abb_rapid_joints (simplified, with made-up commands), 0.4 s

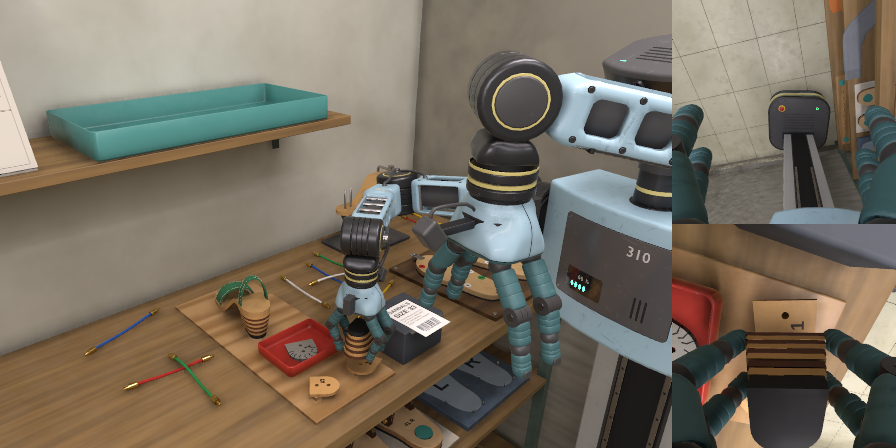R joints 60 72 -60 123 -97 95 108, 397 -285 68, 0 0 -100, -50 86 0, 50, tips 19 -32 131, 19 35 131, -19 32 131, -19 -30 131. L joints 143 10 -128 57 -35 102 -55, 504 108 375, 0 0 -100, 0 -100 0, 112, tips 19 66 131, 19 -66 131, -19 -66 131, -19 66 131. Torso joints 619. Base. Camera 859 436 675, -46 -80 -39, -87 50 0
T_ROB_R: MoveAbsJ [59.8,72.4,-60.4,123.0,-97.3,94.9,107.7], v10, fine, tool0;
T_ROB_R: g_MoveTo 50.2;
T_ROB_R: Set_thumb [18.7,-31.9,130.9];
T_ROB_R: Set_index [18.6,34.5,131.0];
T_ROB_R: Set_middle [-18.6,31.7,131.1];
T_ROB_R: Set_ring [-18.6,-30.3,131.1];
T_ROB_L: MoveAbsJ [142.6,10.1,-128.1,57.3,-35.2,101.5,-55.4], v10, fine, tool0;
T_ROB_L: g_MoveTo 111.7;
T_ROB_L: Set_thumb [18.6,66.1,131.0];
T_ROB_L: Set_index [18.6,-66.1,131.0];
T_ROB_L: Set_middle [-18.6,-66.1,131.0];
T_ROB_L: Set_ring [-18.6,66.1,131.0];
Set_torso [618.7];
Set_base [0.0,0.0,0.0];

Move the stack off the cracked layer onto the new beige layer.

T_ROB_R: MoveAbsJ [57.2,75.8,-61.3,125.3,-98.3,91.5,105.7], v50, fine, tool0;
T_ROB_R: g_MoveTo 35.3;
T_ROB_R: Set_thumb [18.7,-22.2,129.4];
T_ROB_R: Set_index [18.6,19.7,128.2];
T_ROB_R: Set_middle [-18.6,16.8,128.1];
T_ROB_R: Set_ring [-18.6,-16.8,128.3];
